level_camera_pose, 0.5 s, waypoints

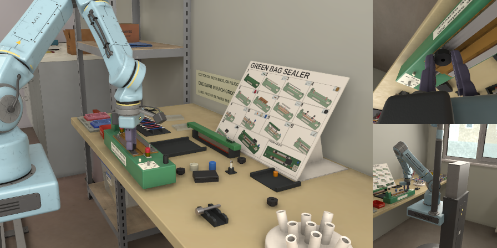R -151 336 953, 0 100 0, 16 0 99, 23. Base. Camera 417, 0 28 96, 100 0 0
R462584488500600500516500599023 B500500500

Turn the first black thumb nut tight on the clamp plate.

R462584488500600500516500599038
